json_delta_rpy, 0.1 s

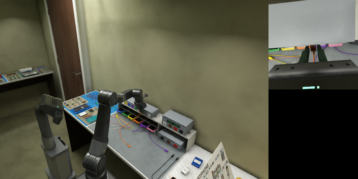R 658 114 170, 30 0 -96, -1 -100 0, 24. Base. Camera -330 -733 1013, 65 63 -43, 70 -72 1

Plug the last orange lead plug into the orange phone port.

{"arm": {"position": {"x": -8.3, "y": -0.9, "z": 8.2}, "rotation": {"roll": 0.0, "pitch": 0.1, "yaw": -0.5}}}
